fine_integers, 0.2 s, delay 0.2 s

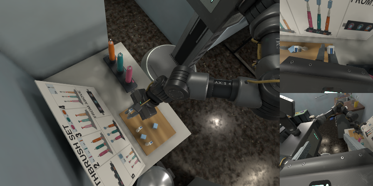R 351 -137 1288, -28 89 -35, 96 29 -5, 110. L 655 319 845, 58 -3 -81, -5 -100 0, 12. Base. Camera 754 425 1500, -27 -24 -93, -87 49 12
35068,-13720,128782,-12287,-15989,-7958,11000,65472,31875,84496,29734,-825,9611,1240,0,0,0

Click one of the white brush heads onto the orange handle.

35034,-13772,128789,-12282,-15990,-7966,11000,63688,27056,90629,29749,-829,9612,0,15,0,3
